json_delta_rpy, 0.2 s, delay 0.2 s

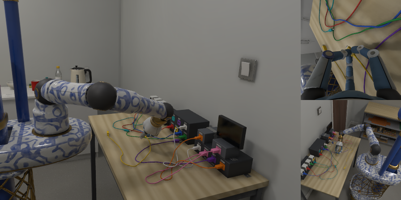R 487 -18 48, -6 70 -72, 6 -71 -70, 5, tips 0 -6 142, 12 2 144, -12 2 144. Base. Camera 59 -1050 547, 38 88 -27, 92 -39 4

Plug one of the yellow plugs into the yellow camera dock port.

{"arm": {"position": {"x": 3.8, "y": 10.2, "z": 8.9}, "rotation": {"roll": 0.5, "pitch": 0.1, "yaw": -3.5}, "grip": 0.00, "index": {"index_x": -0.3, "index_y": 1.3, "index_z": 0.2}}}
